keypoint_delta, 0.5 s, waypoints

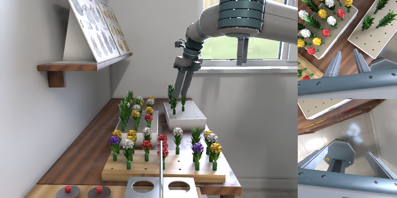R 477 99 1236, 0 100 0, 50 0 86, 128. L 131 215 998, -20 96 21, 71 0 70, 41. Base. Camera 401, 0 23 97, 100 1 0

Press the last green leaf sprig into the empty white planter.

R500500500 L509494288505500498502500501 B500500500
